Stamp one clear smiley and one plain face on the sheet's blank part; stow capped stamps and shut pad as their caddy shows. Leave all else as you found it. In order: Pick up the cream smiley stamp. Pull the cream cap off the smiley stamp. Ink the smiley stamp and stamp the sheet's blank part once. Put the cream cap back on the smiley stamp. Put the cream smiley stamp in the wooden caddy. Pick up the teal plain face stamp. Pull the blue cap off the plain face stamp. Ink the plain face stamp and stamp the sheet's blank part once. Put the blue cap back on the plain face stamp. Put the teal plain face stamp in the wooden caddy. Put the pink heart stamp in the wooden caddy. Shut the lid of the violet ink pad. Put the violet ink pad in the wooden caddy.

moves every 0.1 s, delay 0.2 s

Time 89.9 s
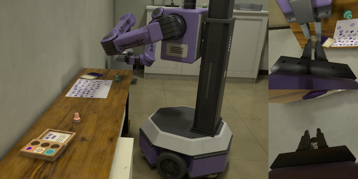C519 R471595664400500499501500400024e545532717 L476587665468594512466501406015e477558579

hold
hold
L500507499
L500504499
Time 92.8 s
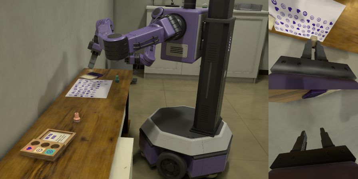C519 R471594664400500499501500400044e545532717 L447590585466594497509500400015e488545506

L482509424500489500500
L484509423500489500500
L485508423499489500500
L487508423499489500500
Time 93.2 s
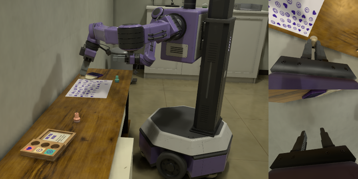C519 R471594664400500499501500400044e545532717 L441593561467594493520500402015e502533493

L488508423500489500500
L489509423500488500500
L490509423500488501500
L492509423499488501500e522484496
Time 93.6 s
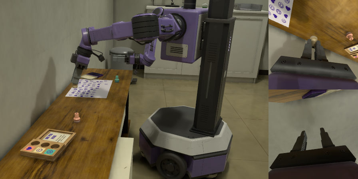C519 R471594664400500499501500400044e545532717 L437596537468594489532500405015e515524488

L494508422499489500500
L495508422499489500500
L496508422500489500500
L497509422500489500500
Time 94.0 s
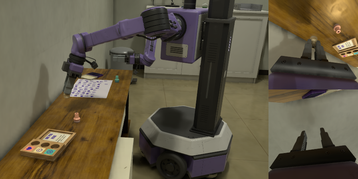C519 R471594664400500499501500400044e545532717 L434599512469594485544500410015e522519486

L498508422500489500500
L499508422499489500500
L500508423499489501500
L501508423499489501500
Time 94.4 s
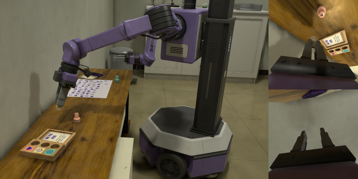C519 R471594664400500499501500400044e545532717 L433602487472594482555500416015e525518485

L502509423500489500500
L502510424500489500500
L502514434500490500500
L501520452499492500500
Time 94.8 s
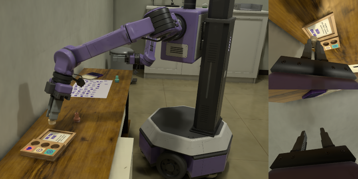C519 R471594664400500499501500400044e545532717 L433604462474594478564500423015e524521485

L500519472
L500514487
hold
hold
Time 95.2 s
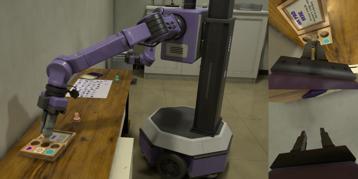C519 R471594664400500499501500400044e545532717 L433610444476594476571500430015e519526486

hold
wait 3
L499500502
hold
hold
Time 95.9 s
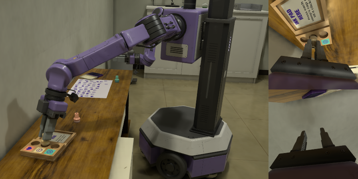C519 R471594664400500499501500400044e545532717 L433611443477594475572500430015e518527486

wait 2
L500500500
L499501500
L499506500
L499510500
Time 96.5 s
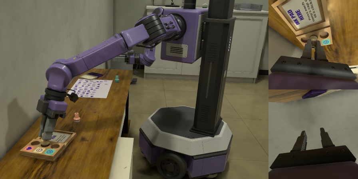C519 R471594664400500499501500400044e545532717 L433612444477594476572500430015e517527486

L500513500
L500512500
hold
L500504500
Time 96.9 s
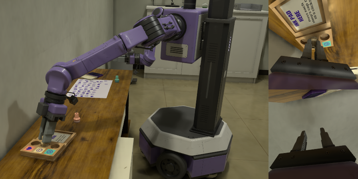C519 R471594664400500499501500400044e545532717 L433615444477594476572500430015e516528487

hold
hold
L500500500500500500510
L500500500500500500507
hold
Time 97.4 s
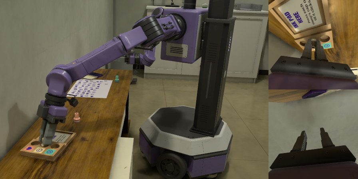C519 R471594664400500499501500400044e545532717 L433616443476594475572500430015e515528487

hold
L500498500
L500488501
L500478505500501500500
L502475519500503500500
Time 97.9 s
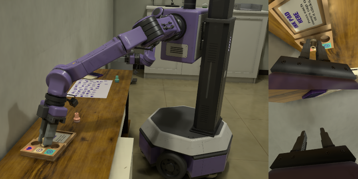C519 R471594664400500499501500400044e545532717 L433616443476594475572500430022e515528487

L504480537500506499500e518480497
L506488554501508499500e518480497
L507494566501510498522
L508498572501511498500
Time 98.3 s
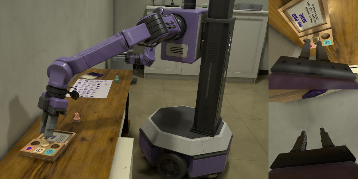C519 R471594664400500499501500400044e545532717 L433610448476594476570500428022e520525486

L508499574501512498500
L509500575501512498500
L509499575501512498500
L511500575501511497500
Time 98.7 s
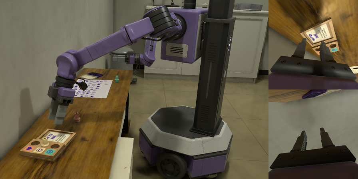C519 R471594664400500499501500400044e545532717 L435608470475595479561499421044e524519485

L511500575501511498500
L512500574501511498500
L513499574501512498500
L514499574501512498500
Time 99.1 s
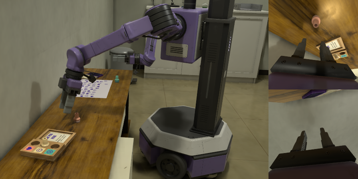C519 R471594664400500499501500400044e545532717 L438608493475595483551498414044e525518485

L514499574501512498500e484506503
L516500573501511498500
L516500573501511498500
L517499573501511498500
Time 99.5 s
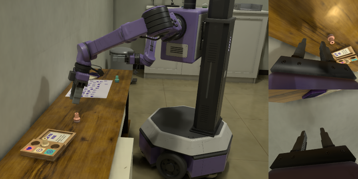C519 R471594664400500499501500400044e545532717 L442608517475596487539498408044e522520486

L518499573501512498500
L519499572501512498500
L520499572501512498500
L520499572501511498500
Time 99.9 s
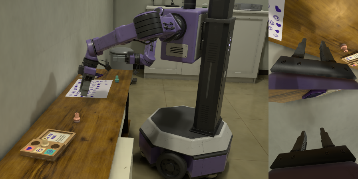C519 R471594664400500499501500400044e545532717 L448608540476596491527498404044e514525488

L522499572501511498500
L522499571501511498500
L524499571501512498500e460540535
L524499571500512498500
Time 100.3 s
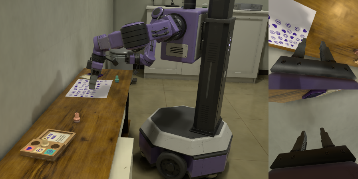C519 R471594664400500499501500400044e545532717 L454607563477597494515498401044e503535493

L525500571501512498500
L526499570501511498500
L527499570501511498500e467532556
L528498570501512498500e470528561
